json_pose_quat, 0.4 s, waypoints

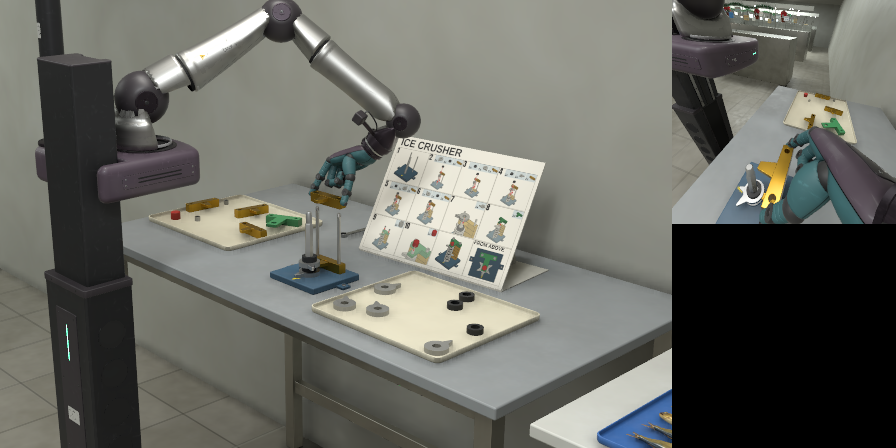R 376 -249 189, -50 1 -86, 2 100 0, 63, tips 16 -5 124, 15 102 125, 7 45 63, -10 43 56, -22 42 51. Base. Camera -1142 -1862 813, 66 69 -30, 72 -69 0
{"arm": {"position": [0.376, -0.249, 0.189], "rotation": [0.261, -0.008, -0.965, -0.003], "gripper": 0.063, "thumb": [0.016, -0.005, 0.124], "index": [0.015, 0.102, 0.125], "middle": [0.007, 0.045, 0.063], "ring": [-0.010, 0.043, 0.056], "little": [-0.022, 0.042, 0.051]}, "base": [0.000, 0.000, 0.000]}

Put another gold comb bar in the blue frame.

{"arm": {"position": [0.377, -0.249, 0.175], "rotation": [0.284, -0.012, -0.959, -0.009], "gripper": 0.048, "thumb": [0.017, 0.029, 0.124], "index": [0.016, 0.069, 0.129], "little": [-0.021, 0.041, 0.052]}}
